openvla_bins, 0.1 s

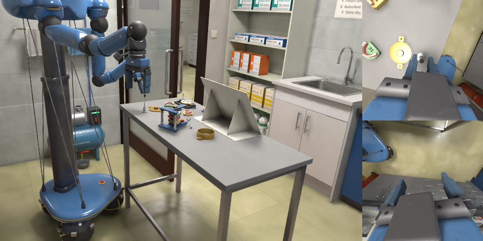R -176 -133 1240, -4 94 34, 76 25 -60, 94. L -236 -190 1978, 24 97 1, -76 19 -62, 28. Base. Camera 648, 4 -94 -34

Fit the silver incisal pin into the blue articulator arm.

128 128 128 128 128 128 255 128 134 130 128 128 128 76 128 128 128
